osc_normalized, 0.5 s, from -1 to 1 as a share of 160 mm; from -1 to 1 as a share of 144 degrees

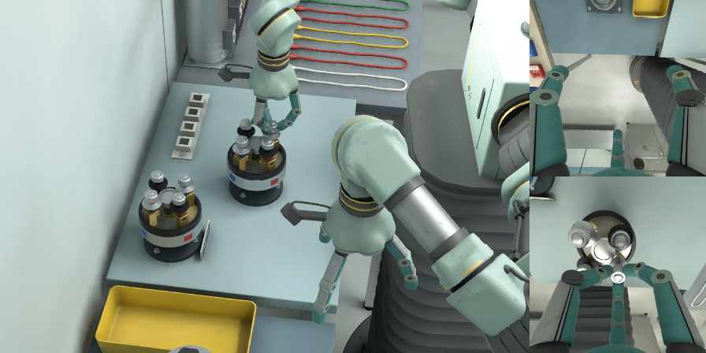R 459 -103 156, 0 0 -100, -52 -85 0, 18, tips 0 -16 146, 15 8 146, -14 9 146. L 329 412 329, 0 0 -100, 45 -89 0, 142, tips 0 82 147, 71 -41 147, -71 -41 147. Base. Camera 429 1178 1266, 2 -71 -70, -100 -5 2

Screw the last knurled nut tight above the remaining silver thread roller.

[-0.002, 0.001, -0.001, 0.000, -0.001, -0.415, 0.96, 0.000, 0.000, 0.000, -0.005, 0.009, 0.001, -0.007, -0.005, 0.002, 0.000, 0.000, 0.000, 0.000, 0.000, 0.000, -1.00, 0.000, 0.000, 0.000, 0.000, 0.000, 0.000, 0.000, 0.000, 0.000, 0.000, 0.000, 0.000]
